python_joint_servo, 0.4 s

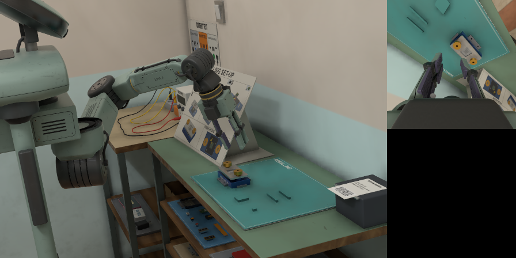R joints -72 103 63 125 -99 -94 80, 651 50 138, 34 3 -94, -66 72 -21, 40. Torso joints 574. Camera 111 -1446 638, 26 92 -27, 95 -30 -11
arm.servo_j([-1.263, 1.800, 1.100, 2.174, -1.726, -1.649, 1.396])
arm.gripper.move(0.040)
torso.move(0.574)

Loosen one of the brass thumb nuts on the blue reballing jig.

arm.servo_j([-1.183, 1.781, 1.190, 2.043, -1.815, -1.723, 2.290])
torso.move(0.573)
